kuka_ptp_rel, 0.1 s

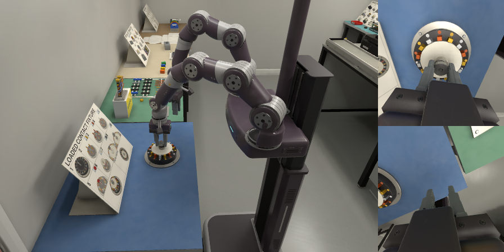R joints 20 22 38 101 0 19 -1, 376 -302 121, -1 0 -100, -32 -95 0, 33. L joints -33 47 28 69 0 36 -66, 452 -68 84, 0 0 -100, -99 15 0, 30. Torso joints 831. Base. Camera 374 963 877, -4 -83 -56, -100 5 0

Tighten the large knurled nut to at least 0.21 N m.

L: PTP_REL {A1 -0.05, A2 -0.07, A3 0.06, A4 0.08, A5 -0.18, A6 -0.17, A7 -12.04}
L: GRIP(0.4)
